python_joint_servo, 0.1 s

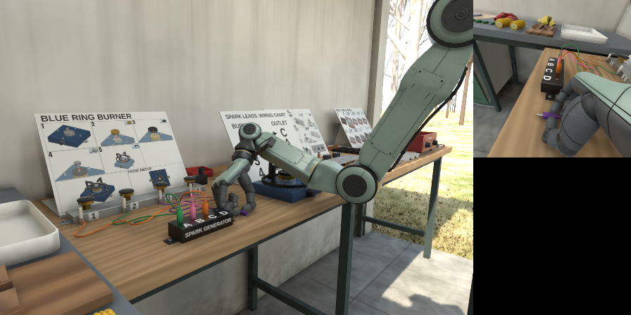R joints 20 20 93 49 -112 -38, 545 -2 858, -34 32 -89, 68 73 0, 1, tips 22 40 128, 24 68 131, 8 52 90, -13 48 80. Torso joints 608. Camera 381 761 1152, 22 -96 -17, -97 -22 0
arm.servo_j([0.358, 0.350, 1.625, 0.855, -1.961, -0.664])
arm.gripper.move(0.001)
arm.move_thumb(0.022, 0.040, 0.128)
arm.move_index(0.024, 0.068, 0.131)
arm.move_middle(0.008, 0.052, 0.090)
arm.move_ring(-0.013, 0.048, 0.080)
torso.move(0.608)

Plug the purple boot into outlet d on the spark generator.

arm.servo_j([0.358, 0.348, 1.624, 0.855, -1.960, -0.665])
arm.gripper.move(0.000)
arm.move_thumb(0.023, 0.046, 0.125)
arm.move_index(0.025, 0.062, 0.127)
arm.move_middle(0.008, 0.052, 0.086)
arm.move_ring(-0.013, 0.048, 0.076)
